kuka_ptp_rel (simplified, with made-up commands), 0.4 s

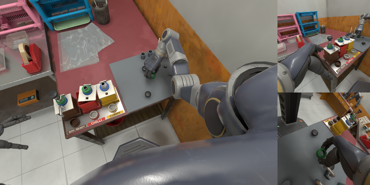R joints 21 42 -4 38 32 -103 -127, 486 -269 67, 0 -1 -100, -33 94 0, 36, tips 15 20 124, 23 71 125, 6 70 125, -10 41 60, -21 40 54. L joints 97 23 -45 80 79 -102 -50, 349 373 192, 4 -61 -79, -92 28 -26, 96, tips 15 12 123, 21 -106 124, 4 -106 125, -13 -107 122, -28 -104 102. Torso joints 699. Base. Head -22 64. Camera 91 -23 763, 40 -16 -90, -37 -93 0

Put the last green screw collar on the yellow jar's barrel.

R: PTP_REL {A1 -9.37, A2 -0.83, A3 -2.46, A4 9.25, A5 2.46, A6 -7.92, A7 3.15}
R: GRIP(20.3)
R: SET_thumb({thumb_x 0.4, thumb_y 3.5, thumb_z -0.8})
R: SET_middle({middle_x 0.1, middle_y -1.6, middle_z -0.5})
R: SET_ring({ring_x 0.4, ring_y 1.0, ring_z -2.2})
R: SET_little({little_x -0.8, little_y 0.5, little_z -2.6})
L: PTP_REL {A1 0.02, A2 -0.03, A3 -0.01, A4 0.06, A5 -0.02, A6 -0.01, A7 0.02}
